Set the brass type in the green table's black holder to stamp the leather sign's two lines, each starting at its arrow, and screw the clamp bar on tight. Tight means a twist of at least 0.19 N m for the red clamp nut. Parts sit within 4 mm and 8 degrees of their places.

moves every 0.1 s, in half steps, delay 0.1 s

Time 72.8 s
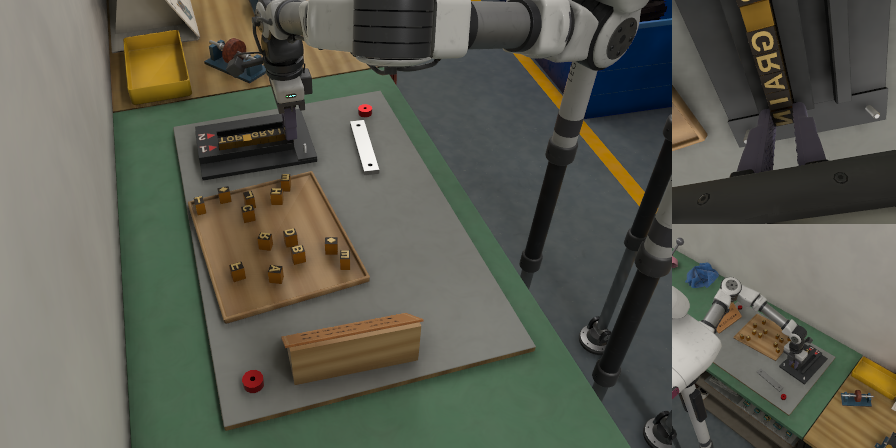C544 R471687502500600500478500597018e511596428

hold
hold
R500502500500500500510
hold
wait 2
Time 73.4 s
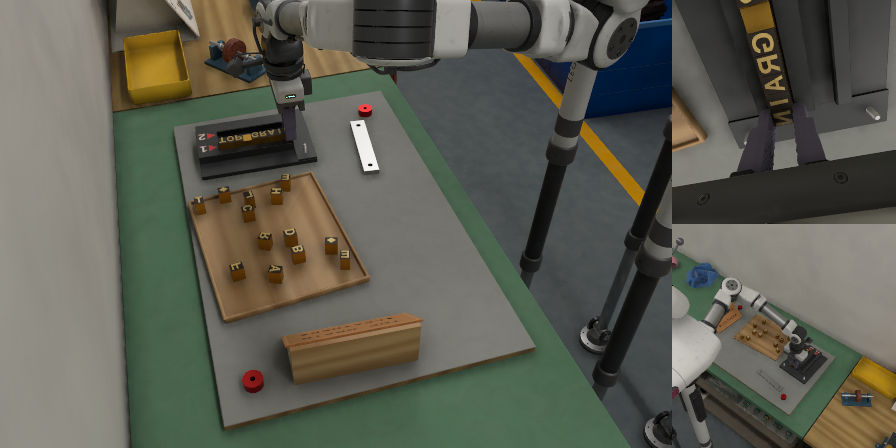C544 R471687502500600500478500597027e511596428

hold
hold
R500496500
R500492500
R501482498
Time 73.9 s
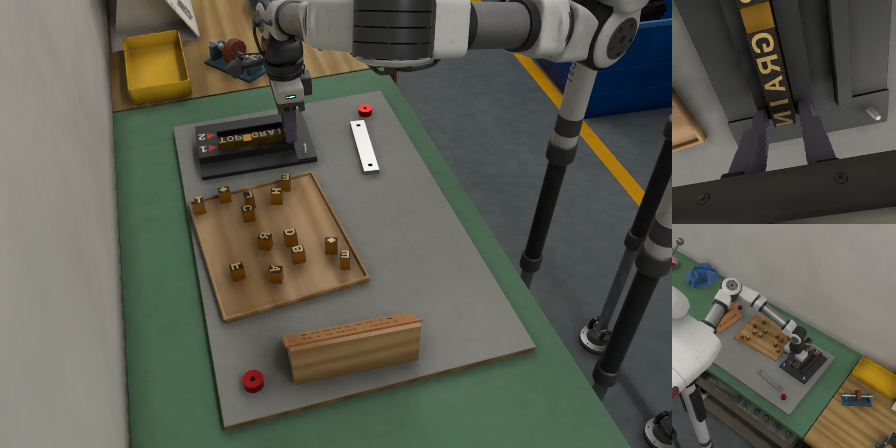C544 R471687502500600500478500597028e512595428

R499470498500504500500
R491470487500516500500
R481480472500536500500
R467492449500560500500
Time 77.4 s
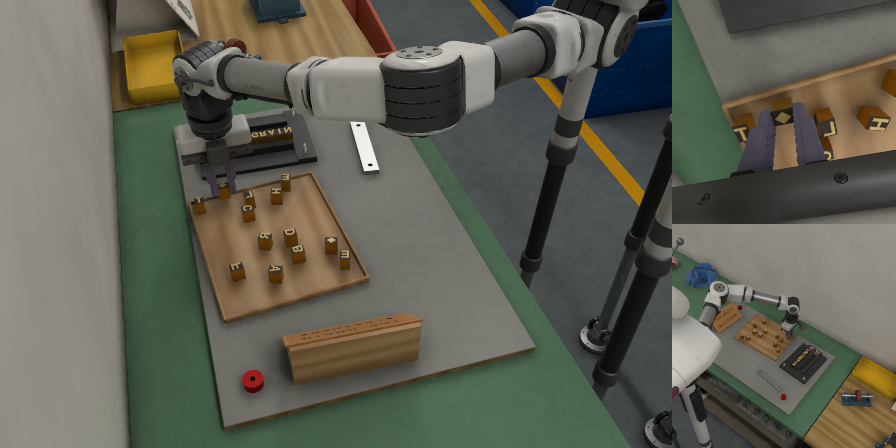C544 R445684461500600500596500528018e519606413

R498464530500464500500
R494480559500436500500
R490494587501412498500
R487500611501398498500
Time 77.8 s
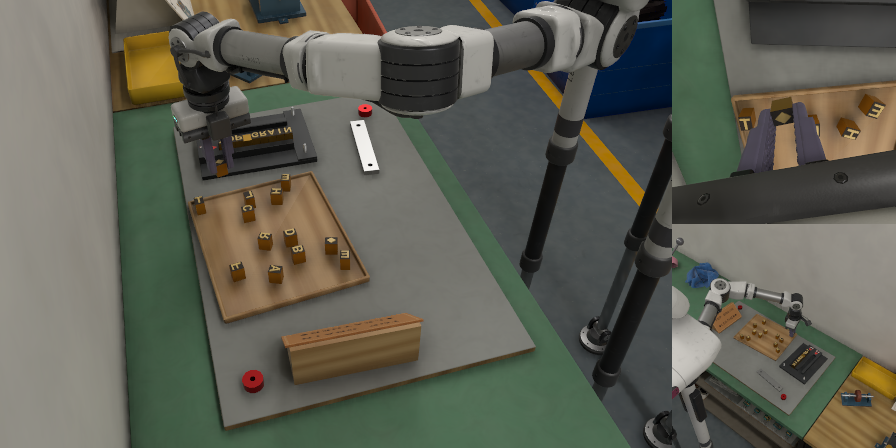C544 R444678471500600500580500560018e515602420

R486500621500392500500
R488502617500392500500
R489506605502398501500
R491508576502418501500
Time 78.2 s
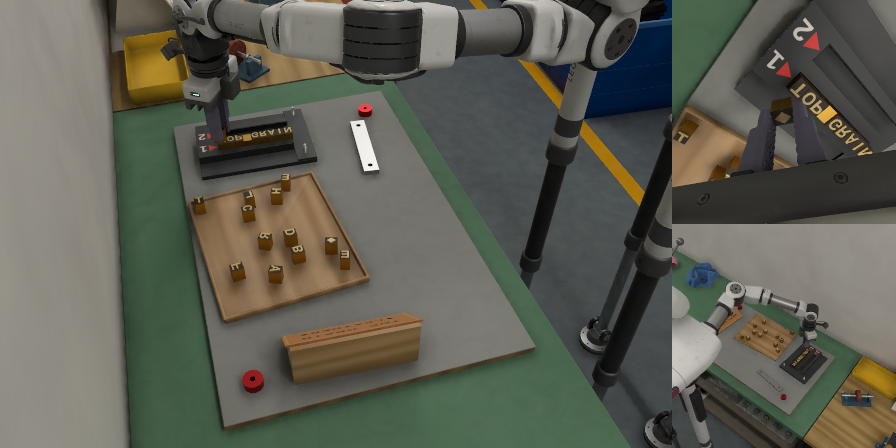C544 R442678495500600500514500599018e505601437

R492508550500442500500
R497506524500468500500
hold
R500500500
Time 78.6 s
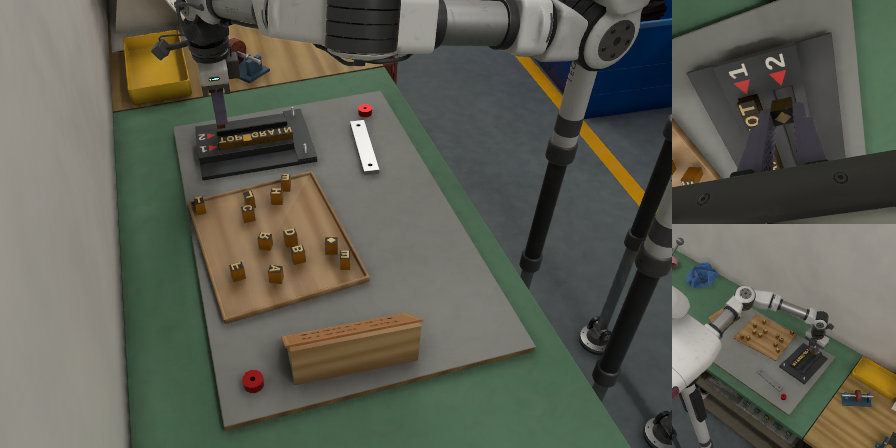C544 R440680505500600500478500598018e503601443

hold
hold
R500514500
R500526500
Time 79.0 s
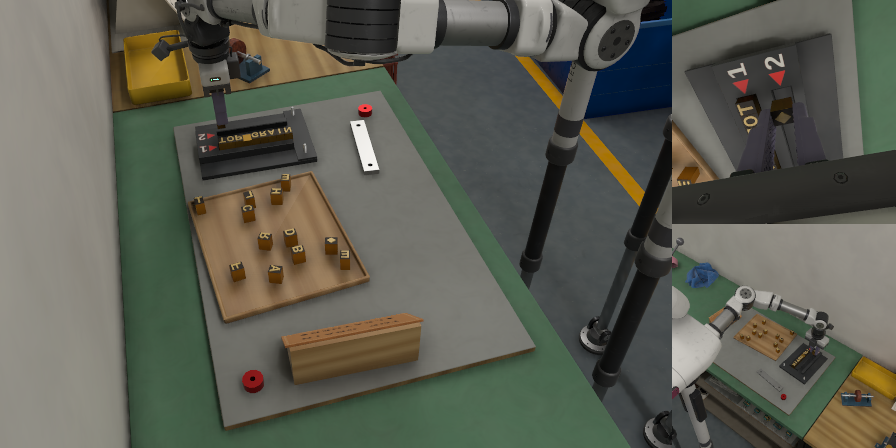C544 R440681505500600500478500598018e503602443

R498532499
R496528499
R496522499
R496514499
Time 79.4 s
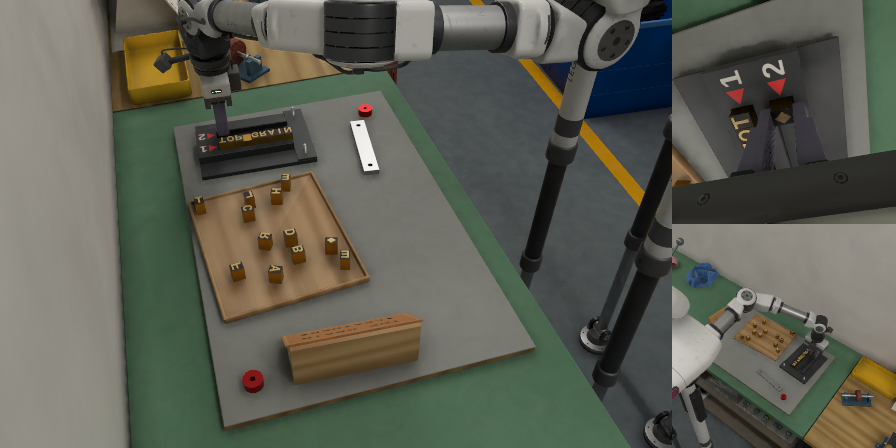C544 R440687505500600500478500598018e502605444

hold
hold
R500504500500500500510
R500504500500500500507
hold
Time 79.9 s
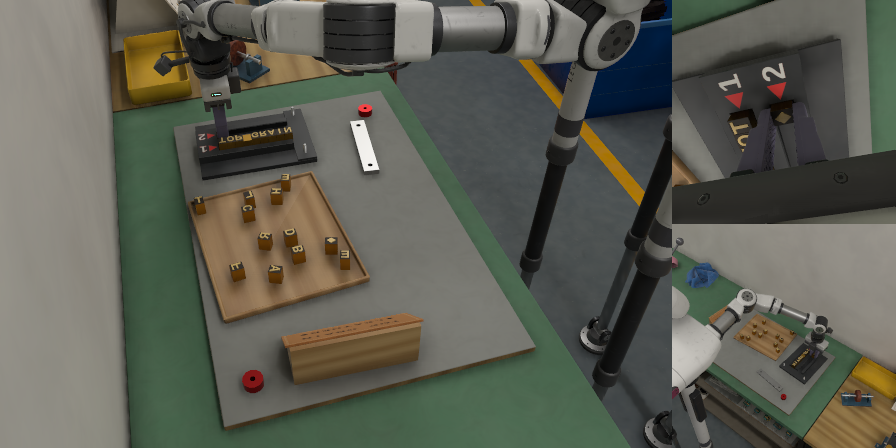C544 R440687505500600500478500598019e502605444

hold
R500500500
hold
R500496500
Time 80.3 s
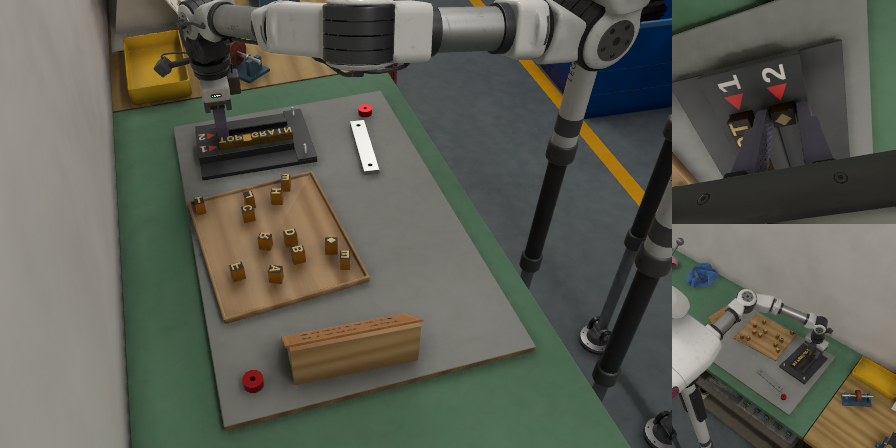C544 R440688504500600500478500598025e502606444

R500492500
R501482498
R501470496
R504468485500498500500
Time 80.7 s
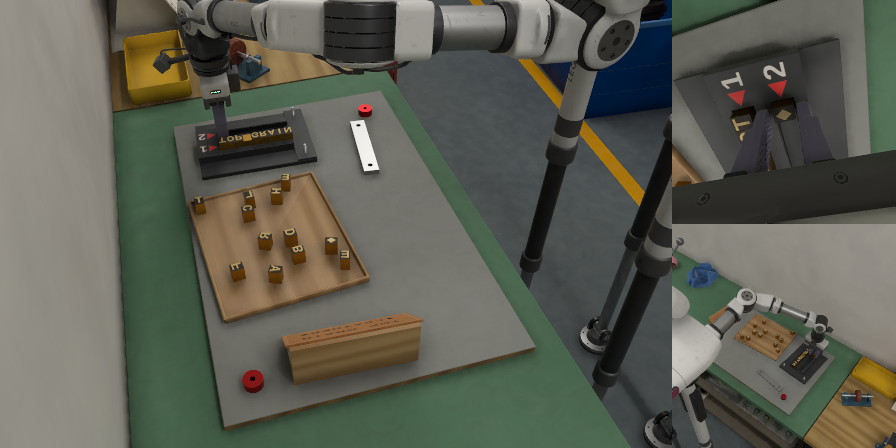C544 R440684504500600500478500598025e503603443

R511478468500496500500
R521490441500494500500
R529496413500492500500
R536500390500492500500
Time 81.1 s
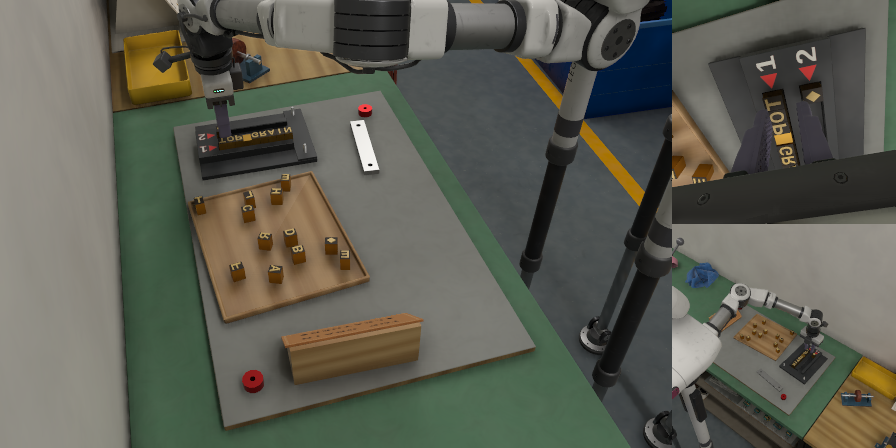C544 R444681492500600500474500597025e508599433

R541502379501492498500
R540502380501492498500
R538506390500492500500
R531510411500492500500
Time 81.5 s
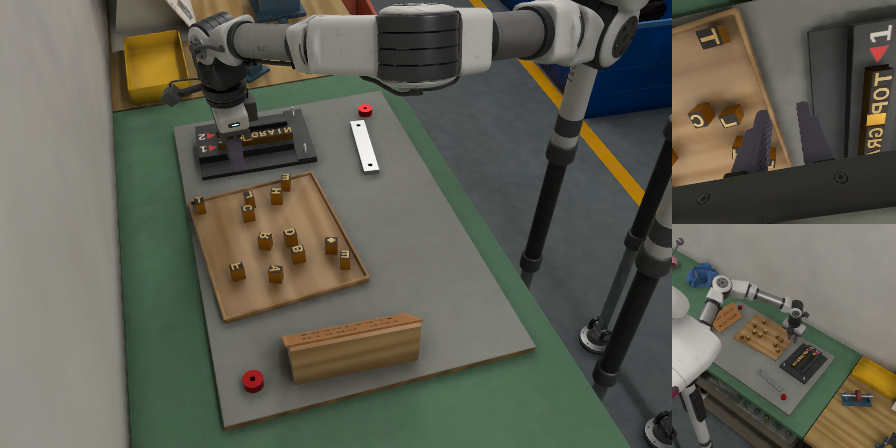C544 R452682467500600500468500595025e521596415

R521512440500494500500
R512508466
R504504485499498498500
hold
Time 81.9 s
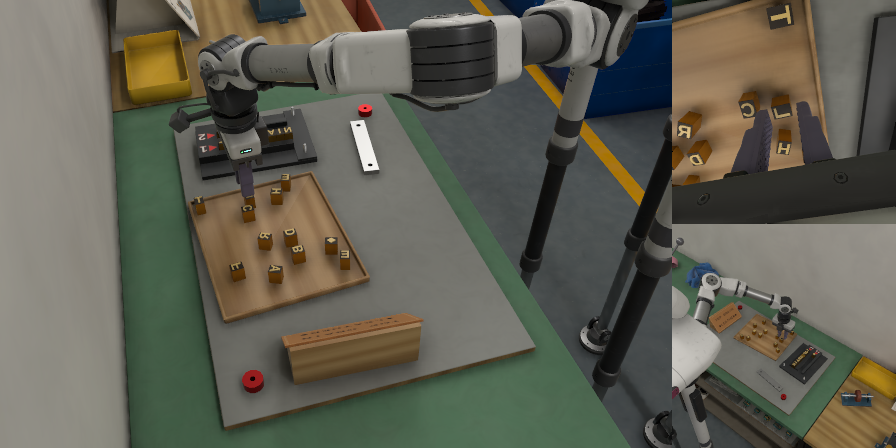C544 R456683458500600500465500594025e526596409

hold
R500514500
R500524500500500500497
R500528500
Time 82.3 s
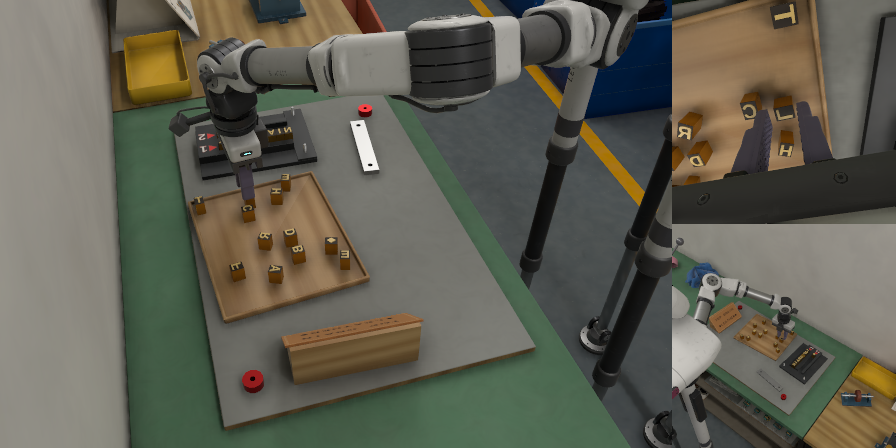C544 R456686458501600500465500594025e525597409

R500524500
R500514500
hold
hold
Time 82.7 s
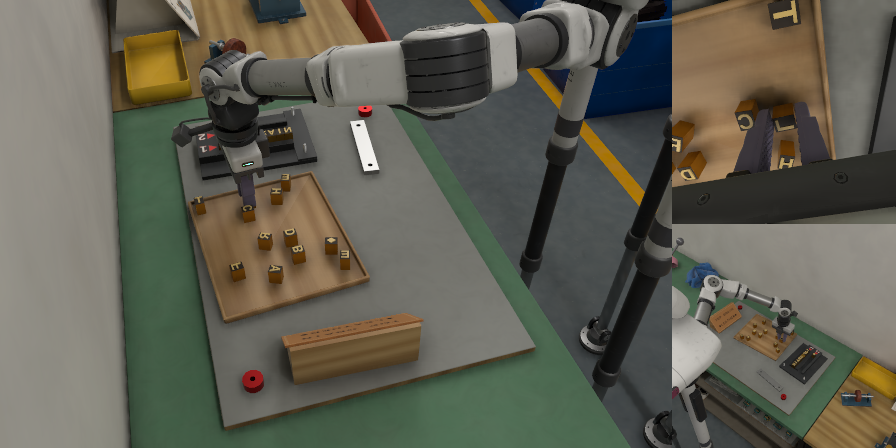C544 R456689458501600500465500594022e525599409

R500500500500500500478
hold
hold
hold
R500492500
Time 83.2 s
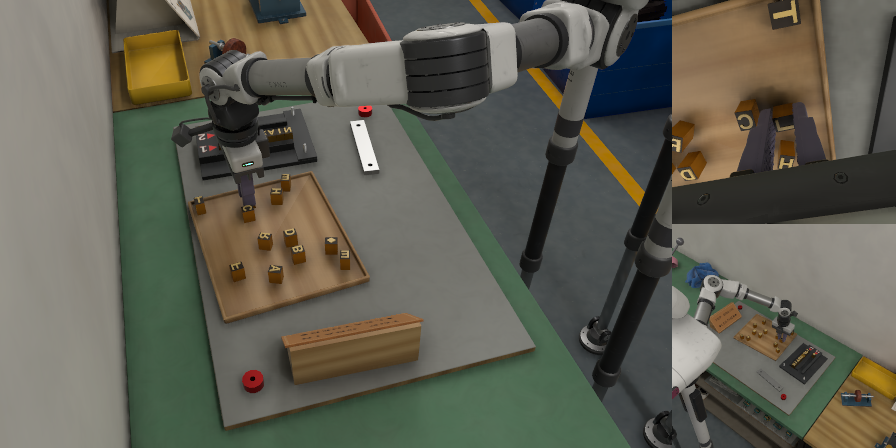C544 R456689458500600500465500594018e525599409

R500482500
R500466500
R500452500500504500500
R498454506500518500500
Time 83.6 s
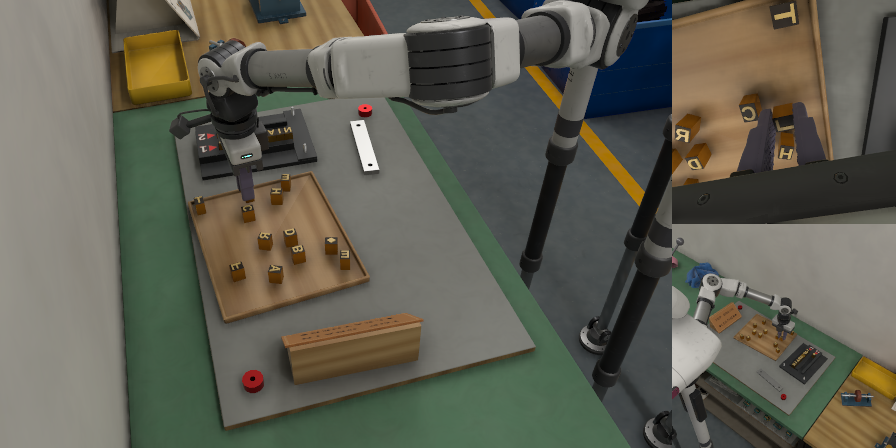C544 R456682458500600500466500594018e526596409

R496466515500536500500
R494482529500566500500
R490494541499592502500
R487500552499606502500
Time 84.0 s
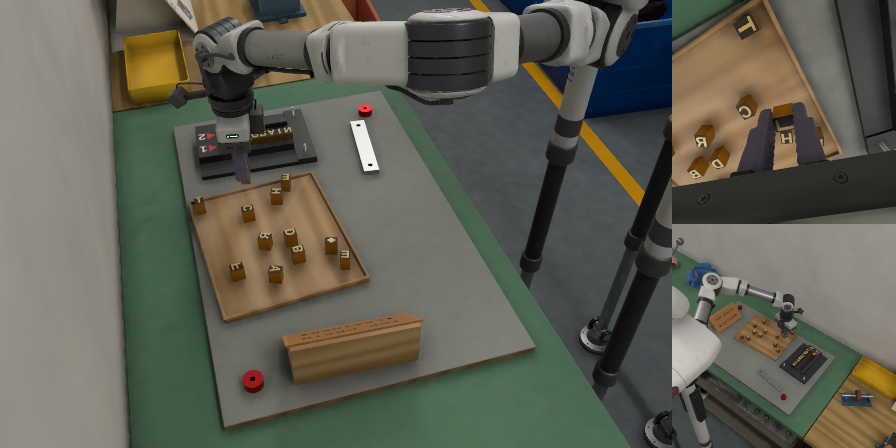C544 R454678464500600500511500599018e524596411

R485500560500612500500
R484500562500614500500
R487500561499614502500
R486500563499614502500
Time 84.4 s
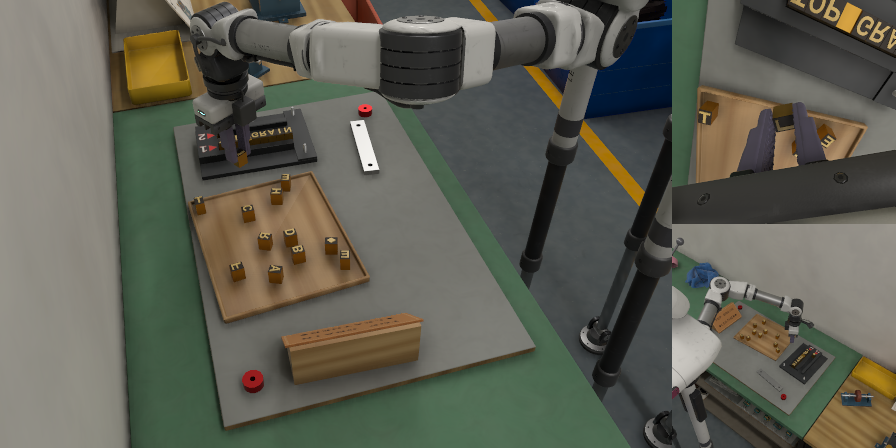C544 R451678477500600500581500558018e517601418

R484500562499614502500
R484500562500614500500
R487498561500616500500
R486500563499616502500
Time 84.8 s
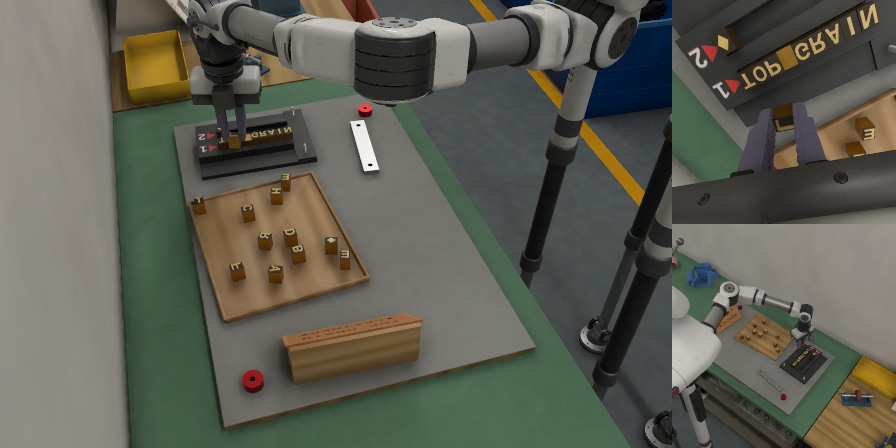C544 R448678490501600500597499477018e510606426

R485500560499614502500
R486502556499612502500
R488506551499606502500
R492510537500584500500
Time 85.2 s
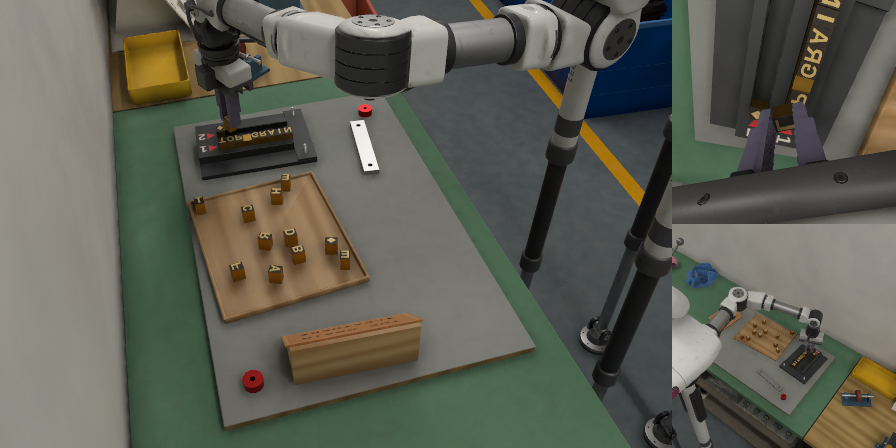C544 R445678502500600500549500413018e505609436

R495510524500560500500
R497506512500532500500
R499502504500512500500
hold
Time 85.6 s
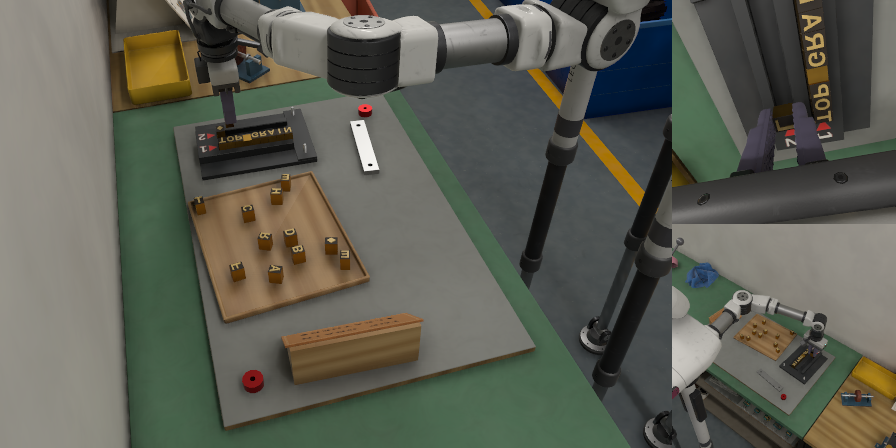C544 R444680506500600500523500403018e503611439

hold
hold
R500512500
R499526502
R499532502
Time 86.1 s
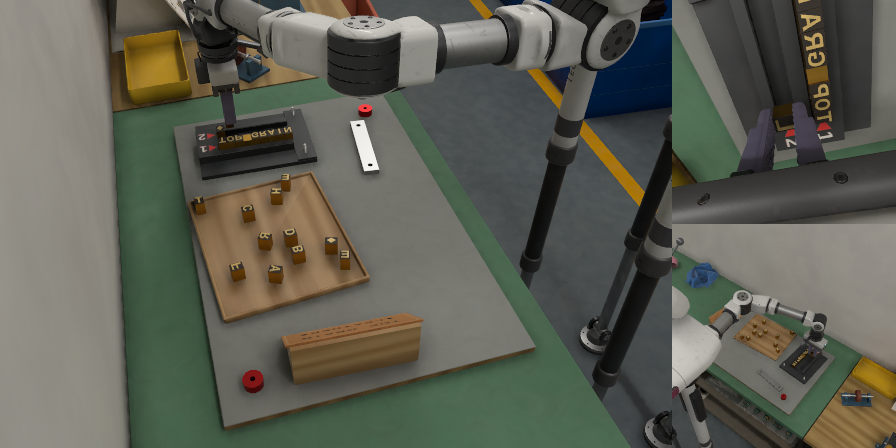C544 R444682505500600500523500403018e503612439

R498528499
R498520499
R496512499
R498506499
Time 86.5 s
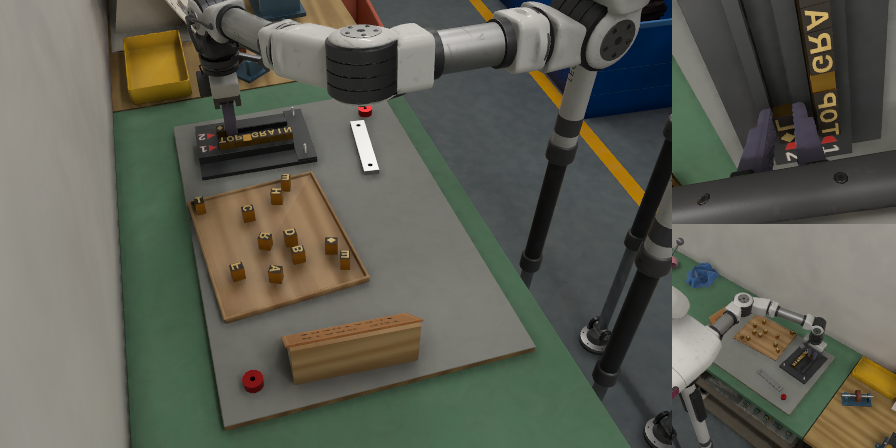C544 R444687506500600500523500403018e503615439

hold
hold
R500504500500500500510
hold
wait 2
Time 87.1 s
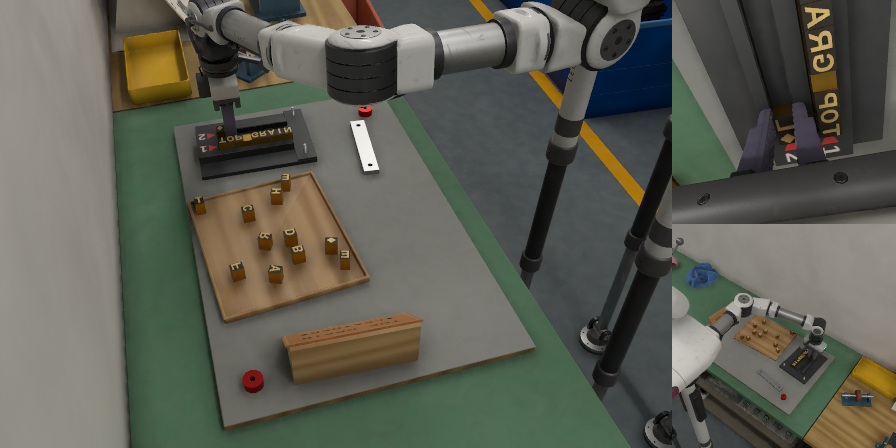C544 R443687505500600500523500403023e503615439

R500500500
hold
R500496500
R500492500
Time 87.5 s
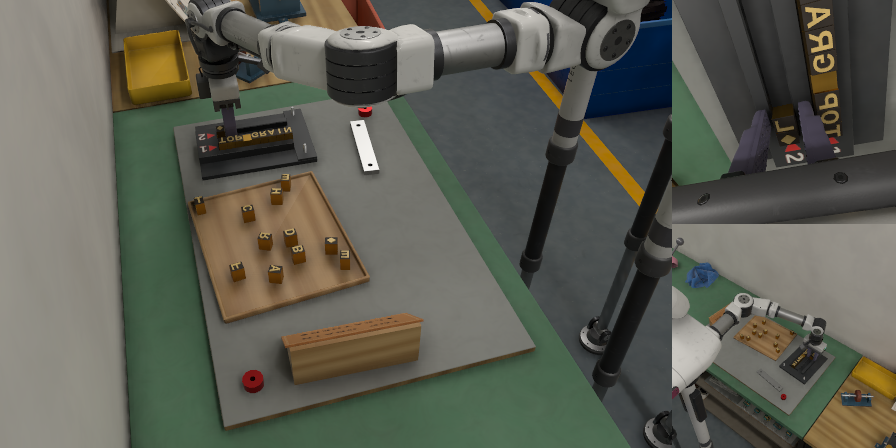C544 R443688505500600500523500403028e503615439

R501482498
R503470497500502500500
R509468490500504500500
R519478476500506500500
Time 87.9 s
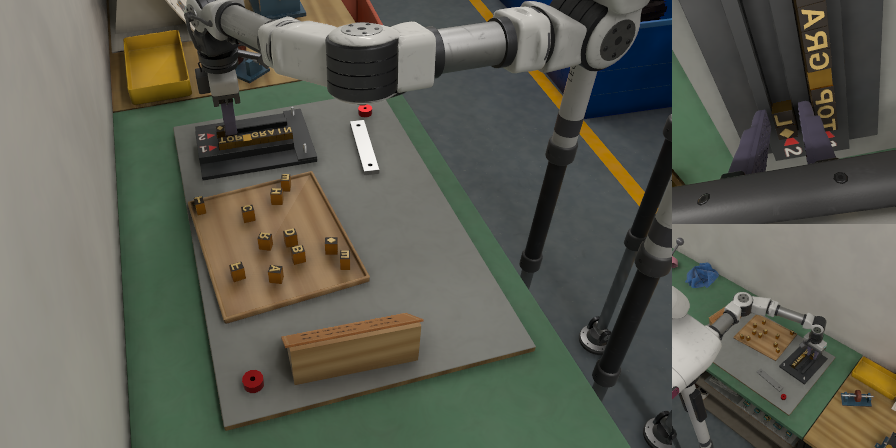C544 R444683505500600500522500402028e504612438

R534492454500510500500
R549498429500514500500
R562500414500518500500
R570500408500518500500
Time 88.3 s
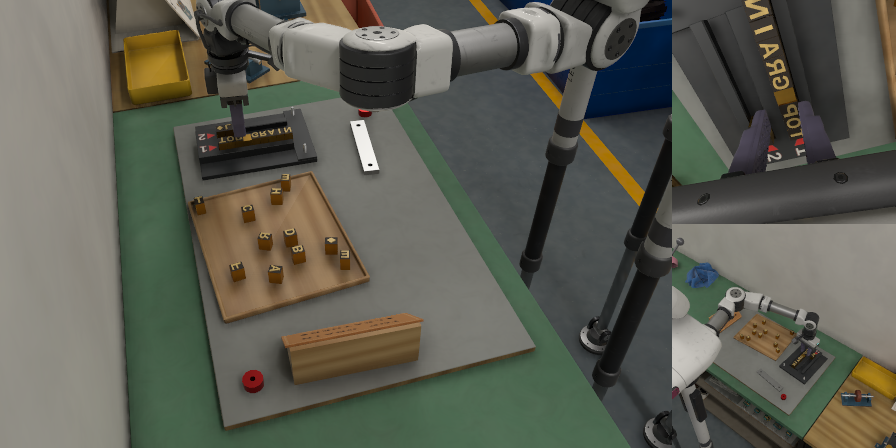C544 R452681493500600500513500401028e512610422

R570502408500518500500
R564506412501518498500
R551510429501516498500
R535512452498510499500
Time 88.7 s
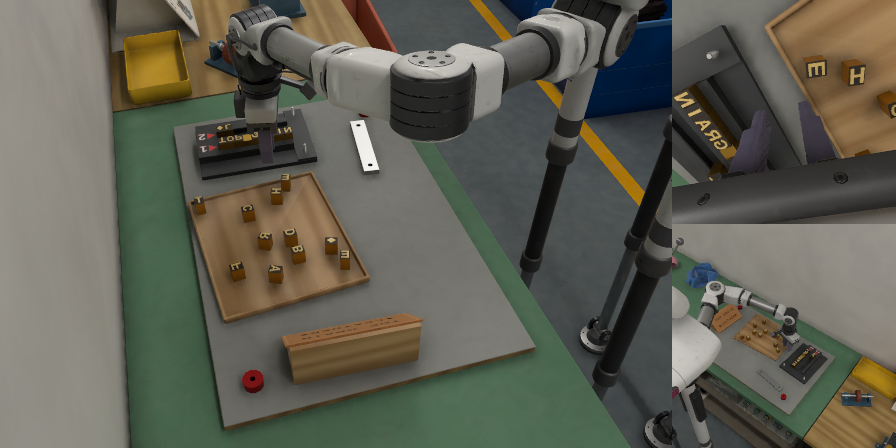C544 R467682474500600501500501400028e526609406

R520510474498506499500
R510504488
R503502497
hold
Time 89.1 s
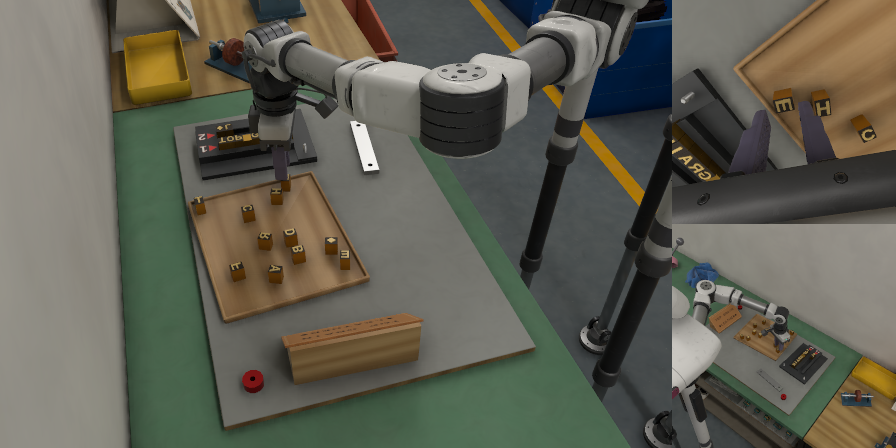C544 R470683469500600500496500400028e529609403

hold
hold
R498512499
R498524499500502500496
R500528500
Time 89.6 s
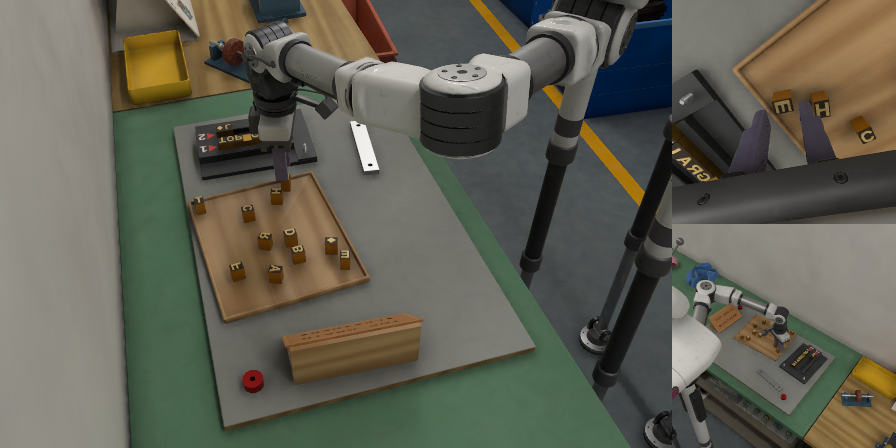C544 R470685469500600500496500400028e529610403

R500522500
R500514500
hold
R499500502
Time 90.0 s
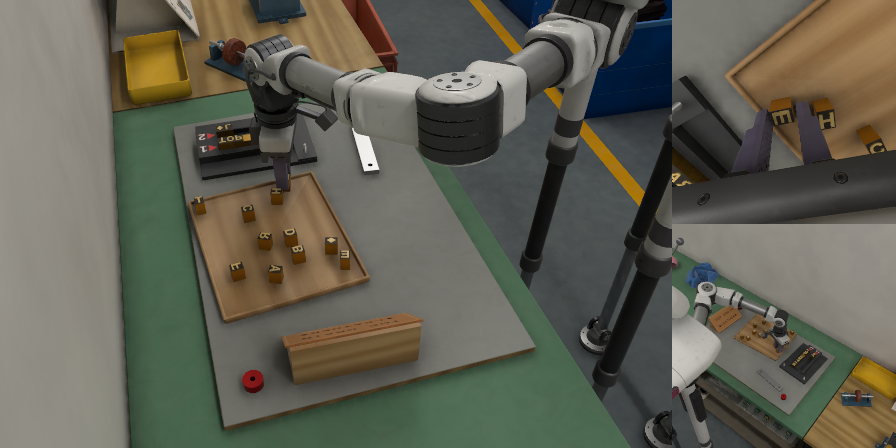C544 R470689469500600500495500400024e529612403

R499498502500500500476
hold
R500500500
hold
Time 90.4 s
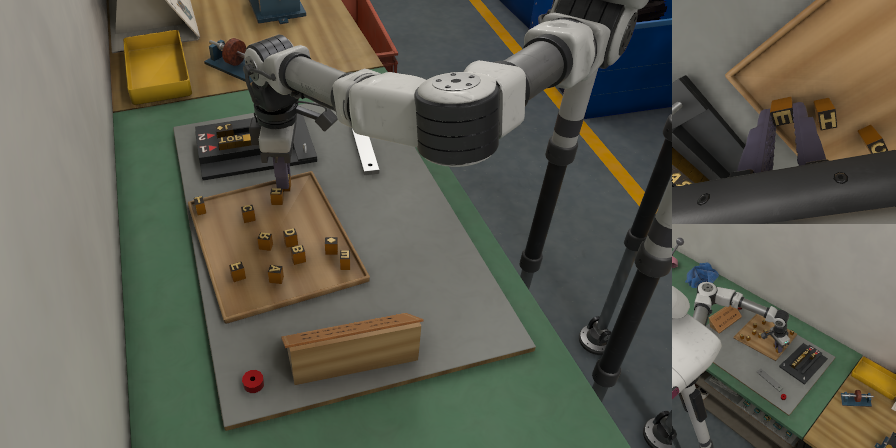C544 R470689470500600500495500400018e528612403

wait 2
R500492500
R500482500
R500466500
R500454500500496500500
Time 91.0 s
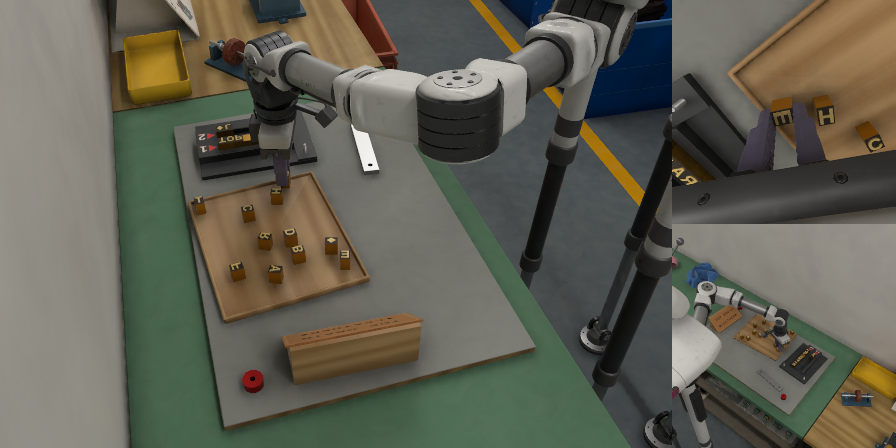C544 R470685470500600500495500400018e529610403

R499454504500484500500
R495466509501466498500
R488482520501440498500
R482494528501416498500
